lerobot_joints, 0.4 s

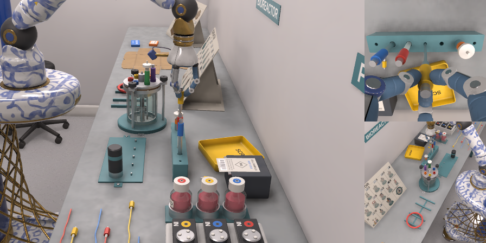R joints 7 41 -6 75 4 65 -81, 604 -106 228, -1 0 -100, 39 92 -1, 12, tips 0 -14 146, 12 7 146, -12 7 146. Torso joints 578. Base. Camera 702 -1297 668, -7 91 -41, 100 9 3
{"j1.pos": 7.1, "j2.pos": 41.3, "j3.pos": -6.3, "j4.pos": 74.5, "j5.pos": 4.3, "j6.pos": 64.8, "j7.pos": -80.6, "grip.pos": 8, "thumb_x.pos": 0.0, "thumb_y.pos": -13.7, "thumb_z.pos": 145.7, "index_x.pos": 12.2, "index_y.pos": 7.3, "index_z.pos": 145.8, "middle_x.pos": -11.5, "middle_y.pos": 6.9, "middle_z.pos": 145.6, "t1.pos": 577.7, "forward.pos": 0.0, "left.pos": 0.0, "turn_left.pos": 0.0}

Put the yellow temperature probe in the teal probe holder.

{"j1.pos": 7.1, "j2.pos": 41.8, "j3.pos": -6.2, "j4.pos": 75.0, "j5.pos": 4.3, "j6.pos": 63.8, "j7.pos": -80.6, "grip.pos": 0, "thumb_x.pos": 0.0, "thumb_y.pos": 0.5, "thumb_z.pos": 138.0, "index_x.pos": -6.0, "index_y.pos": -4.1, "index_z.pos": 133.6, "middle_x.pos": 5.8, "middle_y.pos": -3.4, "middle_z.pos": 134.3, "t1.pos": 577.8, "forward.pos": 0.0, "left.pos": 0.1, "turn_left.pos": 0.0}
